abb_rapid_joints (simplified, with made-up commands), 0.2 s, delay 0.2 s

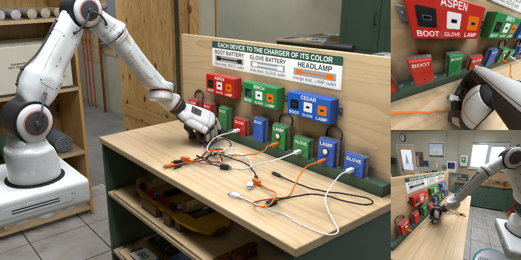R joints -8 29 112 -105 18 153, 737 70 -2, 31 32 -89, 70 -71 -1, 4, tips 25 49 155, 25 86 157, 9 62 105, -14 57 94, -31 55 85. Torso joints 517. Base. Camera -276 -1300 570, 55 78 -30, 81 -58 -2
MoveAbsJ [-8.0,28.7,112.3,-105.1,18.1,152.8], v10, fine, tool0;
g_MoveTo 3.6;
Set_thumb [25.0,48.6,154.7];
Set_index [25.2,85.5,156.7];
Set_middle [9.1,61.5,105.1];
Set_ring [-13.8,56.9,93.8];
Set_little [-30.6,55.4,84.8];
Set_torso [516.6];
Set_base [0.0,0.0,0.0];

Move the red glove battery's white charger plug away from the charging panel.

MoveAbsJ [-8.0,28.8,112.5,-107.3,18.1,154.7], v50, fine, tool0;
g_MoveTo 0.0;
Set_thumb [25.0,57.6,150.6];
Set_index [26.3,76.2,152.6];
Set_middle [9.2,61.6,97.4];
Set_ring [-13.8,56.9,87.3];
Set_little [-29.0,57.0,78.4];
